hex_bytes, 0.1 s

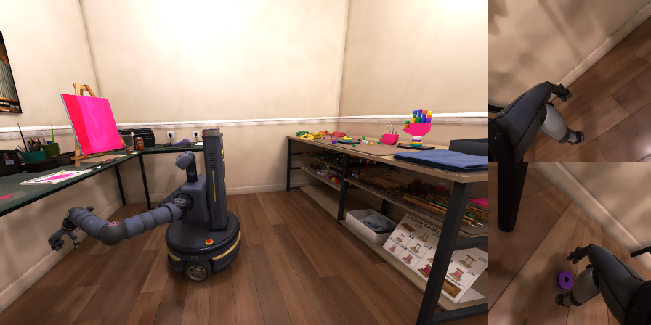R -830 962 1639, 0 100 5, -11 -6 99, 76, tips 15 1 124, 24 92 125, 6 93 125, -10 40 66, -21 39 60. L -949 625 791, 0 100 0, 100 0 5, 76, tips 15 -1 124, 24 -92 125, 6 -92 125, -10 -40 66, -22 -39 60. Base. Camera 1009, -1 24 97, 100 3 0

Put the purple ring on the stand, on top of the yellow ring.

80080080080080080035380080080080080080080080080080080080080080080080080080080080080034D800800800800800800800800800800800800800800800800800800
